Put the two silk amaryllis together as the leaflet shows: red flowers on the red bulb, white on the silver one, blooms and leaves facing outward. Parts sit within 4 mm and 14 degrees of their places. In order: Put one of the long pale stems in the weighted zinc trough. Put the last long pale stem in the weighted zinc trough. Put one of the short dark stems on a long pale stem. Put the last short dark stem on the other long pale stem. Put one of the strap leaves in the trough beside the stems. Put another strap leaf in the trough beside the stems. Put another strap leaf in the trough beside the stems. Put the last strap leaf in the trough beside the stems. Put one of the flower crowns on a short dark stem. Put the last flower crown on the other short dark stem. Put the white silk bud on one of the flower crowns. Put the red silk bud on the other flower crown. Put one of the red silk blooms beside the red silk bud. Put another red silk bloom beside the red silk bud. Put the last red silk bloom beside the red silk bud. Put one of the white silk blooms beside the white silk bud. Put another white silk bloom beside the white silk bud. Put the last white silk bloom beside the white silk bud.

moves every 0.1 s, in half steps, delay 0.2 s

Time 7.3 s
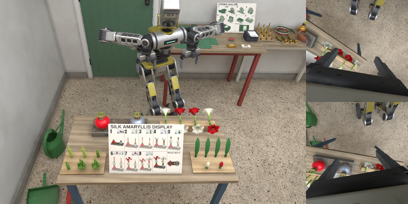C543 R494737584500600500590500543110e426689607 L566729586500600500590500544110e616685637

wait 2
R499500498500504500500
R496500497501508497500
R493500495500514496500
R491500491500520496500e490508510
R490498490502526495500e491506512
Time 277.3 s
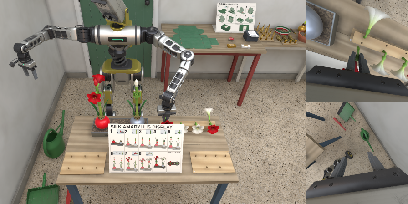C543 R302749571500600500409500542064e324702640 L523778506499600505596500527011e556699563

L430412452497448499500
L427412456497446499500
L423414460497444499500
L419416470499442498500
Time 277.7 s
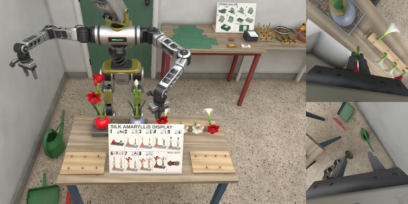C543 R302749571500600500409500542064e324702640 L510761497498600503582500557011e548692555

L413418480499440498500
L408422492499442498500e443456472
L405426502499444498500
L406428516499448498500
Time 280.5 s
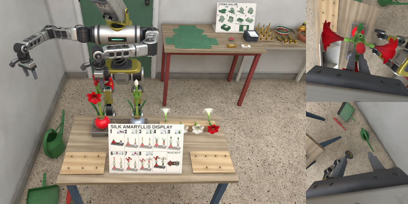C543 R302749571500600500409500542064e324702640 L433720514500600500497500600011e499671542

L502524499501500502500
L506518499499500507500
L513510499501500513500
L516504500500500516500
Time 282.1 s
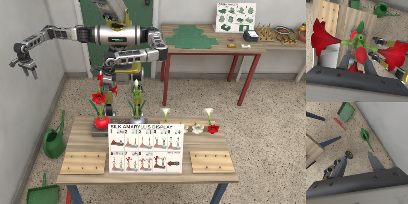C543 R302749571500600500409500542064e324702639 L438727514482598500497500600037e515677541

L503490501
L504476500
L507456501
L510442501
L513436502500502500500
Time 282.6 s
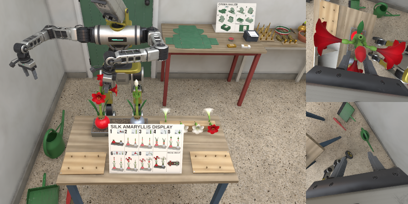C543 R302749571500600500409500542064e324702639 L438723514482598499497500600037e515675542

L518442504500504500500
L535458513502510499500e530476513
L557476528502516499495
L582496541499522498500
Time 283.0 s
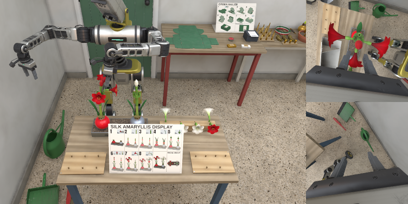C543 R302749571500600500409500542064e324702639 L442711515482598500499500600037e518669544

L604510547499524498500
L614524549501526497500
L618534547501526497500
L617544542501526497500
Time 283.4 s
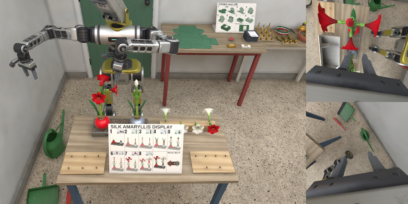C543 R302749571500600500409500542064e324702639 L463711525483599503518500598032e538672550

L617550538501526497500
L615556534501526497500e583536575
L612558529500526496500e574532580
L612562525500526496500e566528585
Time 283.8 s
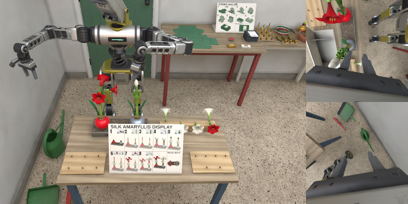C543 R302749571500600500409500542064e324702639 L488721534485599505536500593032e558680565

L611564523501526497500
L612564520499524498500
L612566520498524497500
L611566518498524497500
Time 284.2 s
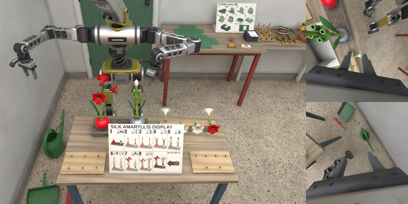C543 R302749571500600500409500542064e324702639 L509733538488599507551500586032e571687584

L611564518499524498500
L613564517499524498500
L614562519498524497500
L612560520498524497500
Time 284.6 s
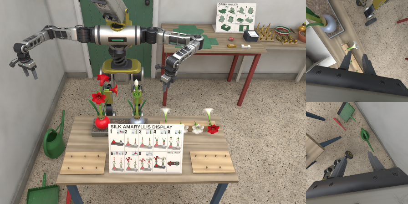C543 R302749571500600500409500542064e324702639 L533747542490599508565501576032e576690602

L613558522499524498500
L608552522499522498500
L601544521498522497500
L581534519498520497500
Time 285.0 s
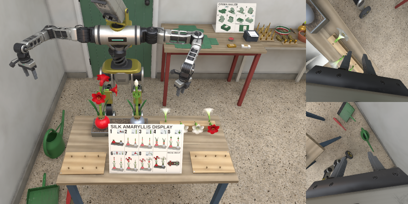C543 R302749571500600500409500542064e324702639 L557760547493599508577500564032e577690612

L558524514497518499500
L532514508497512499500
hold
L503500501
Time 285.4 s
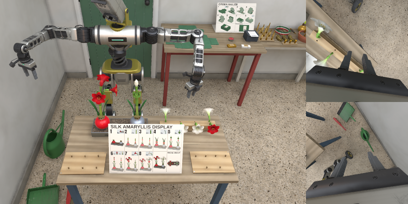C543 R302749571500600500409500542064e324702639 L573767551495600508586501552032e577690615

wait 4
L499500498
hold
L499500498
hold
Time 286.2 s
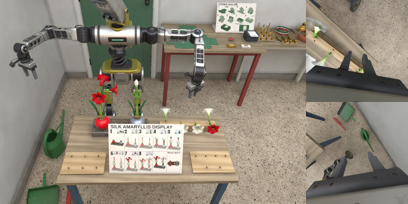C543 R302749571500600500409500542064e324702639 L573767551495600507586500552032e577689615

hold
B502500498
B511500489
B526499475
R499502498 L499500494 B540499462
B547498457
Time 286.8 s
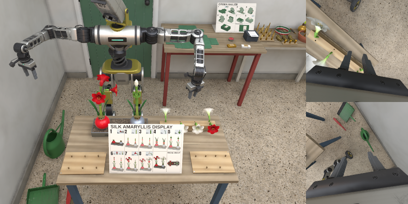C543 R301749572500600499411500545064e325702639 L571767542496600507587501549032e577689606

B544499459
B532499470
B515500485
R501498502 L501498506500500500500
